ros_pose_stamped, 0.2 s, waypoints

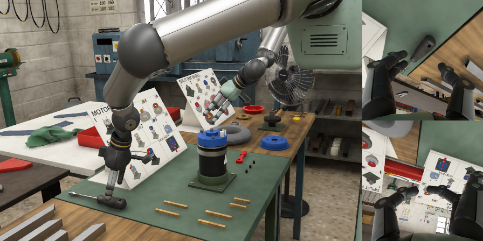R 502 -257 202, 76 -3 -65, -21 93 -30, 15, tips 0 -17 129, 23 98 133, 0 15 131, -23 102 130. L 597 287 76, 34 1 -94, -49 85 -17, 65, tips 0 43 145, 23 -40 147, 0 -40 147, -23 -99 132. Base. Camera -50 987 543, 47 -84 -28, -88 -48 -5
right_pose: {position: {x: 0.5025, y: -0.2570, z: 0.2022}, orientation: {x: -0.160, y: 0.894, z: -0.092, w: 0.407}}
right_gripper: {position: 0.0146}
right_thumb: {thumb_x: 0.0000, thumb_y: -0.0170, thumb_z: 0.1288}
right_index: {index_x: 0.0230, index_y: 0.0982, index_z: 0.1330}
right_middle: {middle_x: 0.0000, middle_y: 0.0154, middle_z: 0.1307}
right_ring: {ring_x: -0.0230, ring_y: 0.1020, ring_z: 0.1296}
left_pose: {position: {x: 0.5974, y: 0.2868, z: 0.0757}, orientation: {x: -0.267, y: 0.948, z: -0.041, w: 0.169}}
left_gripper: {position: 0.0652}
left_thumb: {thumb_x: 0.0000, thumb_y: 0.0427, thumb_z: 0.1448}
left_index: {index_x: 0.0230, index_y: -0.0399, index_z: 0.1467}
left_middle: {middle_x: 0.0000, middle_y: -0.0402, middle_z: 0.1467}
left_ring: {ring_x: -0.0230, ring_y: -0.0991, ring_z: 0.1323}
base: {forward: 0.0000, left: 0.0000, turn_left: 0.000}

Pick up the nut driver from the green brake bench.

right_pose: {position: {x: 0.5027, y: -0.2570, z: 0.2022}, orientation: {x: -0.160, y: 0.894, z: -0.092, w: 0.407}}
right_gripper: {position: 0.0144}
right_thumb: {thumb_x: 0.0000, thumb_y: -0.0172, thumb_z: 0.1289}
right_index: {index_x: 0.0230, index_y: 0.1030, index_z: 0.1282}
right_middle: {middle_x: 0.0000, middle_y: 0.0155, middle_z: 0.1306}
right_ring: {ring_x: -0.0230, ring_y: 0.1026, ring_z: 0.1294}
left_pose: {position: {x: 0.5966, y: 0.2830, z: 0.0623}, orientation: {x: -0.261, y: 0.950, z: -0.042, w: 0.168}}
left_gripper: {position: 0.0650}
left_thumb: {thumb_x: 0.0000, thumb_y: 0.0429, thumb_z: 0.1449}
left_index: {index_x: 0.0230, index_y: -0.0403, index_z: 0.1469}
left_middle: {middle_x: 0.0000, middle_y: -0.0405, middle_z: 0.1467}
left_ring: {ring_x: -0.0230, ring_y: -0.1034, ring_z: 0.1281}
